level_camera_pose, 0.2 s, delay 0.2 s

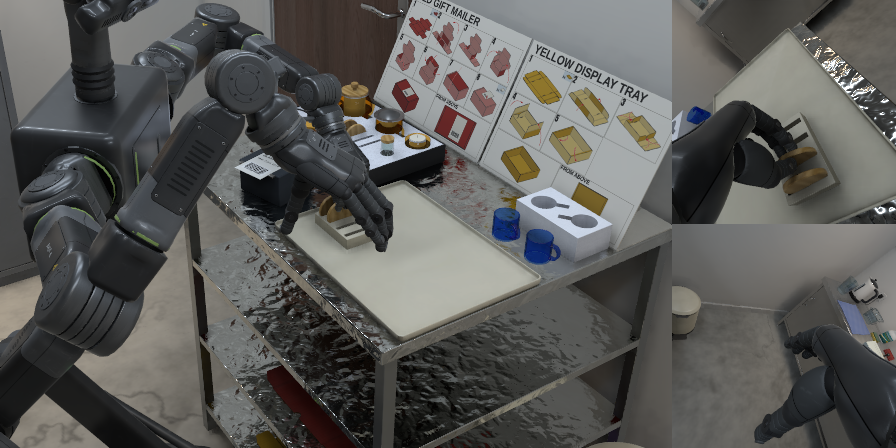R 0 621 976, 0 100 0, 99 0 -13, 96, tips 15 -12 123, 21 106 124, 4 106 125, -13 107 122, -28 104 102. L 11 971 1624, 0 100 0, -54 0 84, 3, tips 15 -38 124, 24 -55 126, 7 -56 125, -10 -40 63, -21 -39 57. Base. Camera 1036, 0 53 85, 100 0 0
R500655494500600500599500487096t500500500i500500500m500500500r500500500l500500500 L503743656500600500446500584003t500500500i500500500m500500500r500500500l500500500 B500500500

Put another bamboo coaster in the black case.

L503726659500600500446500584000t502491498i499505498m500503498r500500496l500499498
